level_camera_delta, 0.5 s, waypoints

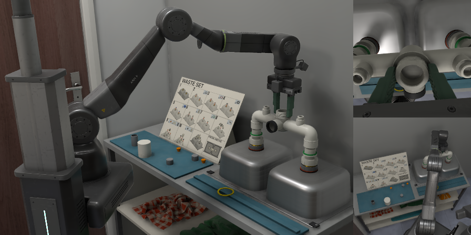R 338 498 1457, -1 100 0, 60 0 -80, 45. Base. Camera 781, -2 33 95, 100 5 0

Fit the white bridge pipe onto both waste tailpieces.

R498501501500500500490
